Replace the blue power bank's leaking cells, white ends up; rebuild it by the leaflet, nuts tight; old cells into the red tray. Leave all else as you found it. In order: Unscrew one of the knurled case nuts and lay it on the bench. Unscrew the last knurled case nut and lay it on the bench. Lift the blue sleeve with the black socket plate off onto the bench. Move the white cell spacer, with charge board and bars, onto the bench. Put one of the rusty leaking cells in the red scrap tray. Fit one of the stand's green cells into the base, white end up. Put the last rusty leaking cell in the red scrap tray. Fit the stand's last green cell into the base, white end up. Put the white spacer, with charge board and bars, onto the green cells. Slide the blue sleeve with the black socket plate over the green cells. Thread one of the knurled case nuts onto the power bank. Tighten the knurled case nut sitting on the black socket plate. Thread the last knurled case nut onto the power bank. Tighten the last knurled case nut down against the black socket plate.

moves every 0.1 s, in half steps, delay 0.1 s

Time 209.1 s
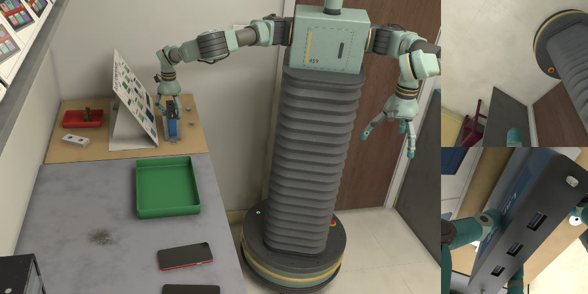C533 R451712636501600501598499519068t500479647i545527648m455527648e494622591 L633668522500600500401500517142t500582647i571459647m429459647e693619558

Rt500496500i505503500m495503500
Rt500496501i505502500m495503500
R503498501t500495500i504502499m495502499
Rt500497500i503501499
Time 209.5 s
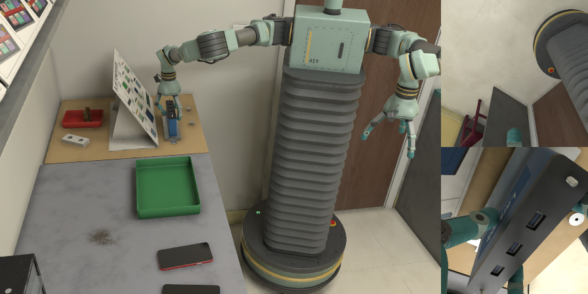C533 R451712636501600501598499519079t500476647i550530648m450530648e494622591 L633668522500600500401500517142t500582647i571459647m429459647e693619558

hold
hold
R502470503t500503500i499499499m502498499
R502442503i492495499m509494500
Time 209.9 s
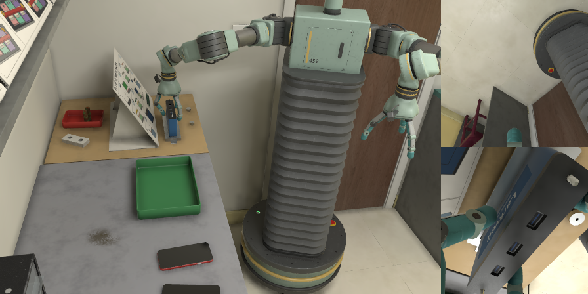C533 R452712636501600501598499519084t500473646i553531647m448531647e494622591 L633668522500600500401500517142t500582647i571459647m429459647e693619558

R508410505500506500500i491495499m510494500
R520398509498516501500i490494500m511494500
R552424522498544501500i489494500m510494500
R585464536498574501500i490494500m510494500
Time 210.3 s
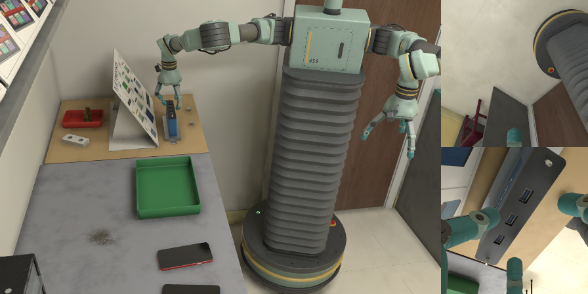C533 R453699637500600500599500514066t500476646i543525646m458524647e496614591 L633668522500600500401500517142t500582647i571459647m429459647e693619558

R604514545500594500500i490494500m510494500
R604552545500596500500i490494500m510494500
R582588536500574500500i490494500m511494500e504590481
R554610525500548500500i490494500m511494500
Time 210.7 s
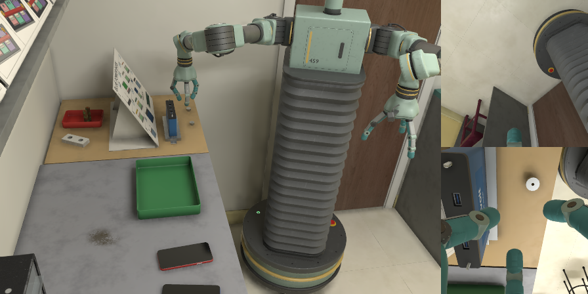C533 R469701643500600500594500465048t500476646i531518647m470518647e500615587 L633668522500600500401500517142t500582647i571459647m429459647e693619558

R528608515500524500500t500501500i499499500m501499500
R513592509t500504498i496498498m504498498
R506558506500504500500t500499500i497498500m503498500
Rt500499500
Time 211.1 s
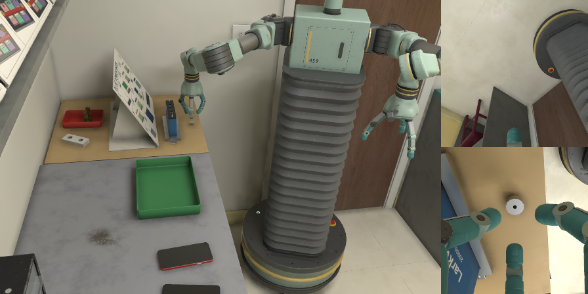C533 R473718645500600500587500451037t500478646i525515646m476514646e499632587 L633668522500600500401500517142t500582647i571459647m429459647e693619558

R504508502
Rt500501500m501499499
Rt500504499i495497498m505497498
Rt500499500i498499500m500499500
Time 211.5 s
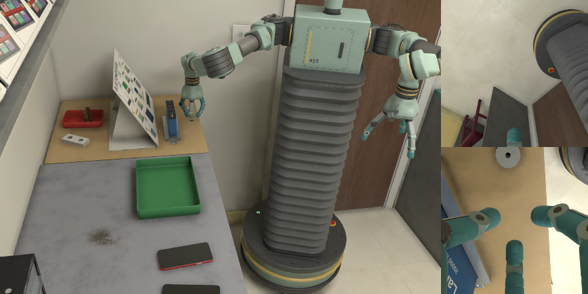C533 R474721645500600500587500451033t500477646i522513646m479512646e499635587 L633668522500600500401500517142t500582647i571459647m429459647e693619558

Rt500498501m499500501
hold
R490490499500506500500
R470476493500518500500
